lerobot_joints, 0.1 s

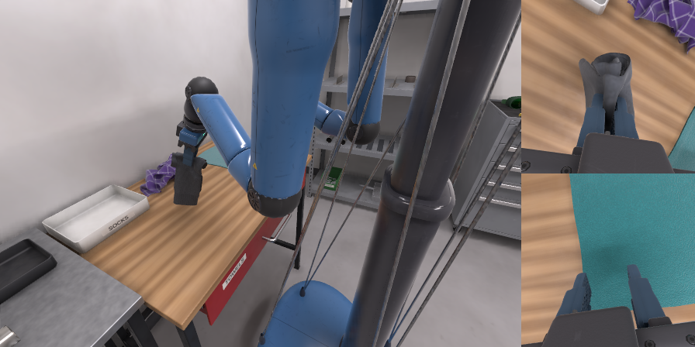R joints 13 -14 125 5 -91 -14, 405 -274 981, 34 1 -94, 2 -100 0, 44. L joints -26 0 121 -11 -99 42, 468 72 1044, 42 0 -91, 31 -94 14, 13. Torso joints 812. Base. Camera -48 518 1361, 44 -74 -50, -87 -49 -4
{"right_j1.pos": 13.3, "right_j2.pos": -14.4, "right_j3.pos": 124.8, "right_j4.pos": 4.8, "right_j5.pos": -91.1, "right_j6.pos": -13.6, "right_grip.pos": 47, "left_j1.pos": -25.9, "left_j2.pos": 0.0, "left_j3.pos": 121.3, "left_j4.pos": -10.8, "left_j5.pos": -98.5, "left_j6.pos": 41.9, "left_grip.pos": 14, "t1.pos": 812.0, "forward.pos": 0.0, "left.pos": 0.0, "turn_left.pos": 0.0}

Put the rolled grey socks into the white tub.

{"right_j1.pos": 13.3, "right_j2.pos": -14.4, "right_j3.pos": 124.8, "right_j4.pos": 4.8, "right_j5.pos": -91.1, "right_j6.pos": -13.6, "right_grip.pos": 47, "left_j1.pos": -17.9, "left_j2.pos": 3.8, "left_j3.pos": 116.3, "left_j4.pos": -8.7, "left_j5.pos": -94.5, "left_j6.pos": 31.3, "left_grip.pos": 8, "t1.pos": 812.0, "forward.pos": -0.1, "left.pos": 0.0, "turn_left.pos": 0.0}
